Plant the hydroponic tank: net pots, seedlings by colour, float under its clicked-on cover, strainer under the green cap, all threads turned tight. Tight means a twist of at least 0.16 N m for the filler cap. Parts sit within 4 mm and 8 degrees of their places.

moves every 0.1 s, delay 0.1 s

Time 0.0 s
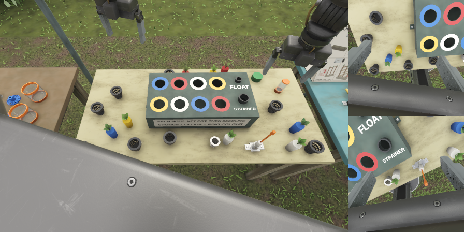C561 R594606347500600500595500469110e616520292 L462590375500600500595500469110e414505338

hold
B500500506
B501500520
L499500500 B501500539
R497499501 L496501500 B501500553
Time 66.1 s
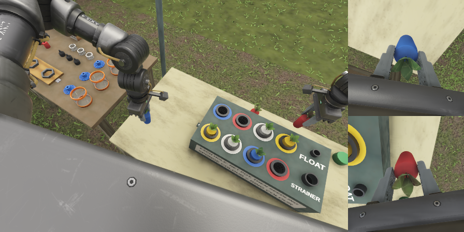C561 R625640326500600501528499596038e641543274 L469642336500600500468500405037e418542349

R476480501 L487478516e482479493
R484486501 L491484512500501501500
R491493500 L496492507
L499497503
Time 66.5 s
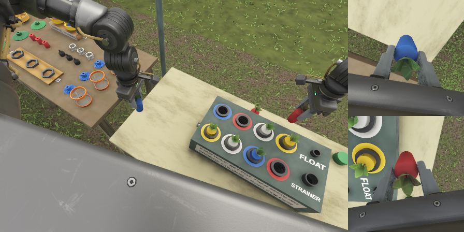C561 R618633327500600500528500596038e639539276 L465634342500600500467500406037e412536347

R500500500
L500500499
hold
hold
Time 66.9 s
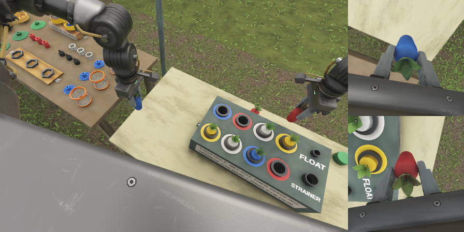C561 R617633327500600500528500596038e639539276 L465634342500600500467500406037e412536347

B500500497
B500500489
B500500477
R502500499 B500500464
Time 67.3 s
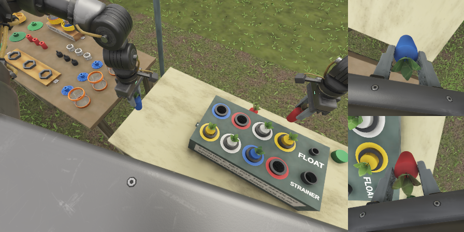C561 R618633327500600500528500596038e639539277 L465634342500600500467500406037e411536346

L502499499 B500500453
R502500498 B500500443
L502499500 B500500436
R501500499 L501500500 B500500429
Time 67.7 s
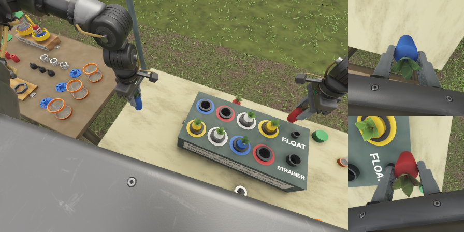C561 R618633326500600500528500596038e639539275 L465634342500600500467500406037e412536347

B500500424
B500500422
R500500499500501500500 L501499499500501500500 B500500422
B500500425
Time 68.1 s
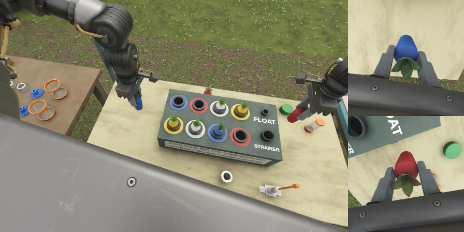C561 R618633326500600500529500596038e637539279 L465634342500600500466500406037e409536345

R499499499 B500500428
B500500433
L499500500 B500500441
L499500500 B500500450
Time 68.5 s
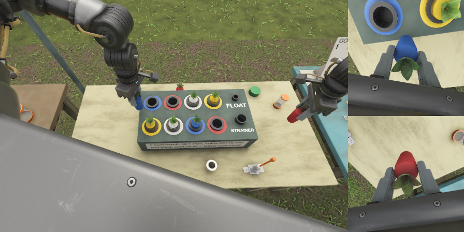C561 R618633326500600500529500596038e638539278 L465634342500600500466500406037e410536346

R499499501 B500500460
L498500500 B500500472
R498499501 B500500484
R498500501500499500500 L497500500500499499500
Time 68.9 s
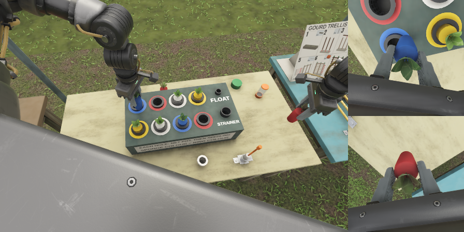C561 R617633327500600500529500596038e639539276 L465634342500600500466500406037e412536347

R498500501
hold
hold
hold
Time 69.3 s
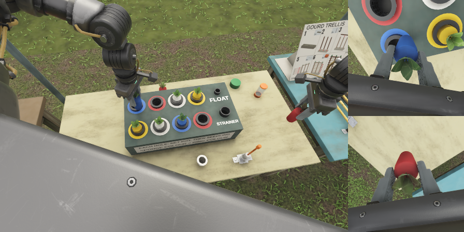C561 R618633327500600500528500596038e639539276 L465634342501600500467500406037e411536347

R488501500 L497498504500502500500
R474502501 L493497510500504500500
R458502502 L489497513500504500500
R449501502 L489499514500505500500
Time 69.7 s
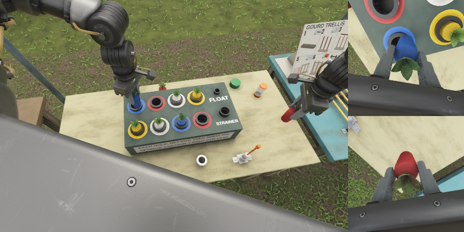C561 R608634327500600500528500596038e636540280 L462633345500600500463500407037e408535346

R445500502 L492502511500504500500
R446499502e474499525 L496504507500503500500
R447499502e471497526 L499503502
R445498502e466491527
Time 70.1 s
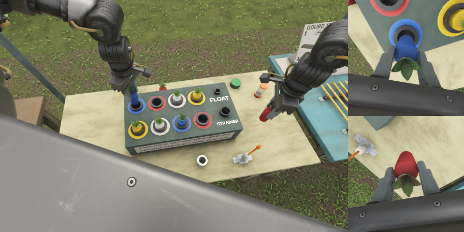C561 R585634328500600500528500596038e625540290 L460635348500600500458500409037e406536345

R445498502e464492526
R446497501e463496524
R445497502e460499523
R446498502 L500500500
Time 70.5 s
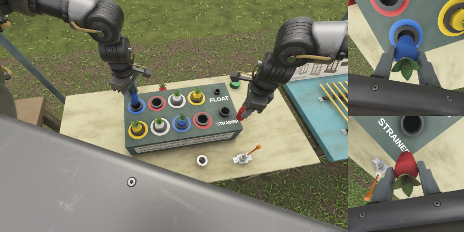C561 R562633329500600500528500596038e609538301 L460635348500600500458500409037e407536345

R447498502
R447498502
R453500501
R461502501e464497510
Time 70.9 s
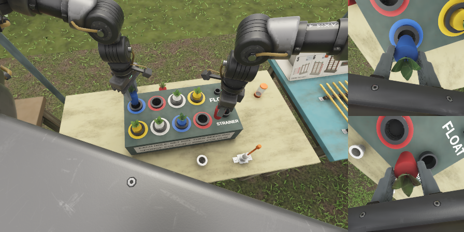C561 R538633330500600500528500596038e592540308 L460635348500600500458500409037e407536345

R473505501e470493507
R483506501e481496504
R492504500
R498502499
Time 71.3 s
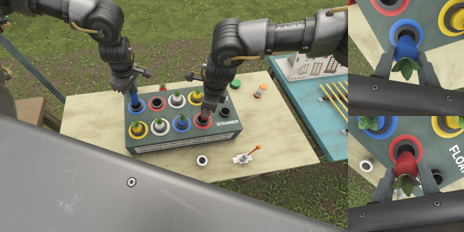C561 R532635330500600500528500596038e583539310 L460635348500600500458500409037e407536345

hold
hold
R501520500 L500520499
R501539501 L500539499
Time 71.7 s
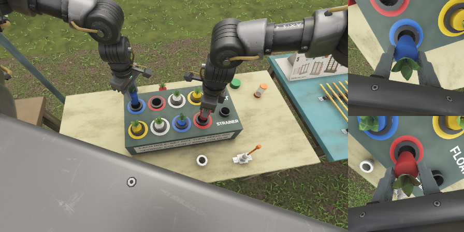C561 R532640331500600500528500596038e582541311 L460640348500600500458500409037e407538346

R501540501 L500540500
R501528501 L501528501
R500514500 L501514500
R500505498501500500512 L500505498501500500514
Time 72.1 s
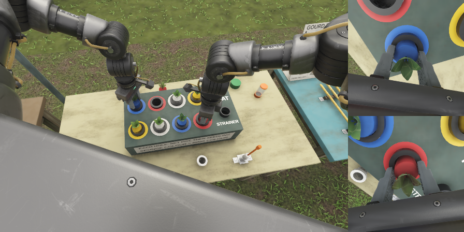C561 R532650330500600500528500596038e581550310 L460650348500600499458499409037e409547346

R500501498
hold
R500500501
R500496501 L500498501
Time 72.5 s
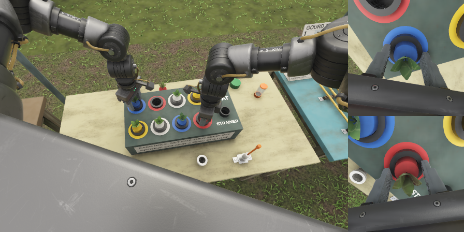C561 R532651330500600500528500596050e581551311 L460651348500600500458500409051e409548347

R500477500 L500487500
R502458497500500500497e506466499 L501474500e497479498
R512456489 L503462503500502500500e498471498
R526464480499500500497 L508458509500505500500e504469499
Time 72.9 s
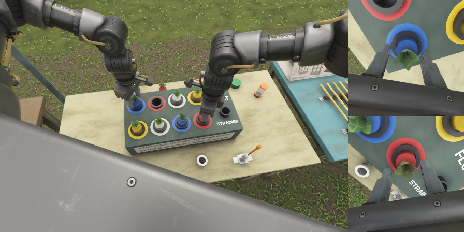C561 R534637329500600501528499596047e585539310 L461640349501600500458501409051e409540346

R538478473 L520475522500509500500
R544489468500500500497 L531498536500513500500
R548495466 L535514542499514501500
R547497467499500500497 L534519542500514500500
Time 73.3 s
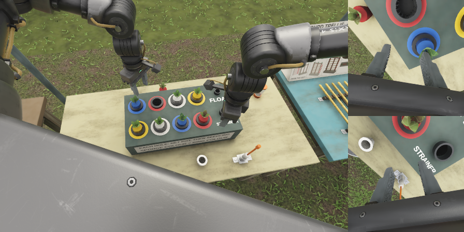C561 R553631314500600501528499596038e603535303 L473638364500600499441499419051e419538349

R547499465 L532524540500515500500
R545500464499500500497 L530526538501515500500e547516507
R540502469 L527525532501513500500
R533505475500500500497 L521523525501510500500
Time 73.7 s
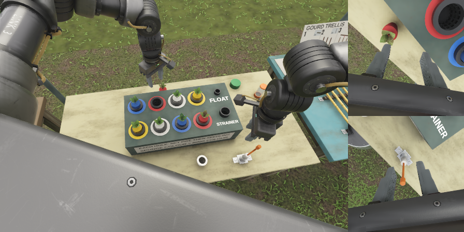C561 R571631301499600500528500596032e623535292 L485648378500600499426499432051e438545353

R523507483e520503483 L513521516501507500500
R514508489499500500497 L504519508501504500500
R506505495 L500511502
R501502498500500499497 L499504501
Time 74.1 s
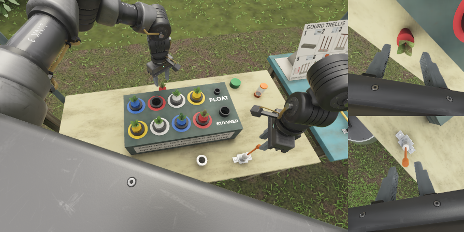C561 R577633297499600500528500596026e630536286 L487654381500600500423500436051e445550352

hold
R500500499500500500497
R500502500 L500503500500500500497
R501513500500500500497 L500522500
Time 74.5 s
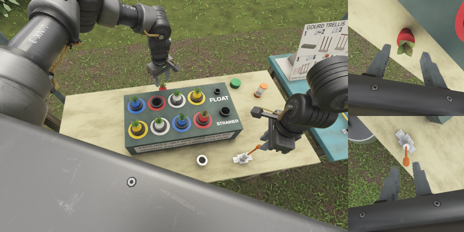C561 R576634297500600500528500596023e629536286 L487655382500600500423500436051e445550352

R501524499 L500540499
R501524499500501500497 L500538499500500500497
R500517500 L500522501
R500508500500500500500 L500508501
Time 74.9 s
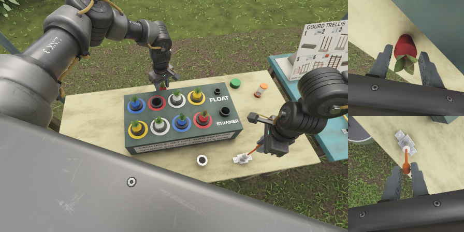C561 R577643296500600500529500596017e629544286 L487668381500600499423500436045e449560351

L499502499
hold
R500500499500500500497 L500500500500500500497
R500500500
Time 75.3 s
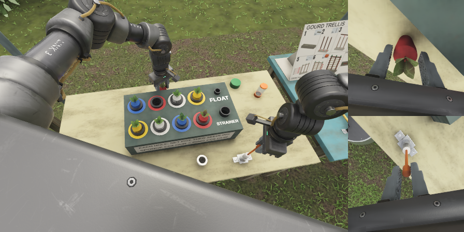C561 R577643296500600500528500596014e629545287 L487669381500600500423500436042e449561351

R500500500500500500497 L500500500500500500497
hold
R500500500500500500497 L500499499500500500497
hold
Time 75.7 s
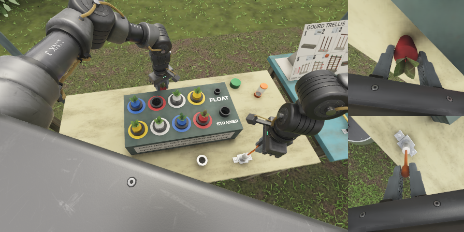C561 R577643297500600500528500596012e629545287 L487669381500600500423500436037e449561351

R500500500 L500500500500500500497
hold
R500498500500500500496 L500496500
R500488500500500500508 L500479500
R499476500 L500460500e490469504
